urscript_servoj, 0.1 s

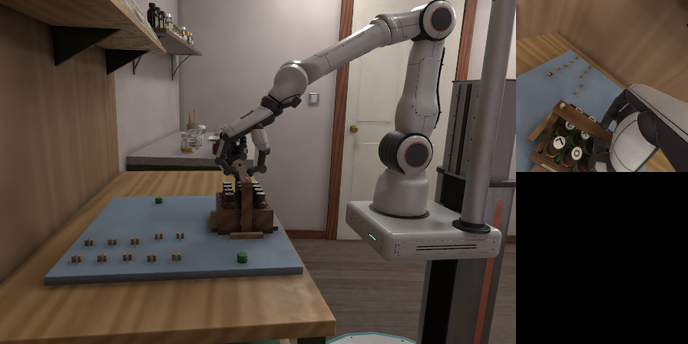R joints -2 -12 130 -9 29 -4, 537 36 144, -1 0 -100, 100 1 -1, 9, tips 24 43 155, 25 83 157, 9 64 89, -15 61 79, -31 59 72. Torso joints 484. Base. Camera 626 1004 365, -13 -97 -21, -99 13 2
servoj([-0.0360, -0.2042, 2.2751, -0.1636, 0.5011, -0.0726])
rq_move(239)
set_thumb([0.024, 0.043, 0.155])
set_index([0.025, 0.083, 0.157])
set_middle([0.009, 0.064, 0.089])
set_ring([-0.015, 0.061, 0.079])
set_little([-0.031, 0.059, 0.072])
set_torso([0.484])
set_base([0.000, 0.000, 0.0000])

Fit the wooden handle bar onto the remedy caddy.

servoj([-0.0374, -0.2013, 2.2782, -0.1645, 0.4938, -0.0662])
rq_move(255)
set_thumb([0.024, 0.045, 0.154])
set_index([0.026, 0.080, 0.156])
set_middle([0.009, 0.063, 0.089])
set_ring([-0.015, 0.061, 0.080])
set_little([-0.030, 0.059, 0.073])
set_base([0.000, 0.000, -0.0001])
